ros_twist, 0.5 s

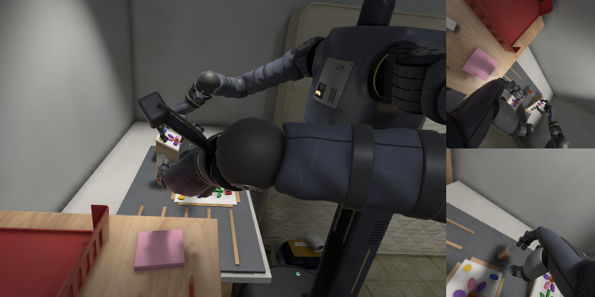R 523 -192 195, 0 0 -100, 98 -20 0, 42, tips 15 18 125, 24 75 126, 7 75 126, -10 41 66, -21 39 60. L 501 216 343, 0 -100 1, -50 0 87, 70, tips 15 -4 125, 24 -89 126, 6 -89 125, -10 -40 66, -21 -39 59. Base. Camera 509 637 531, -17 -90 -40, -98 15 9

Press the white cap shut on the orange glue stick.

finished: true
